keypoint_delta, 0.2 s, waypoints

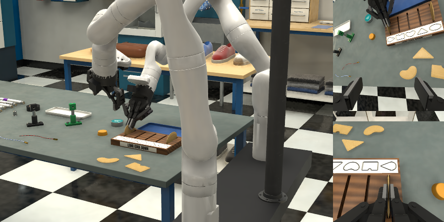R -135 613 1942, -34 73 -60, -87 0 49, 3. L -197 459 1708, -7 82 57, 74 43 -52, 85. Camera 672, 0 28 96, 100 1 0

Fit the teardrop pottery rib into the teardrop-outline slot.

R500506500497500503505500499
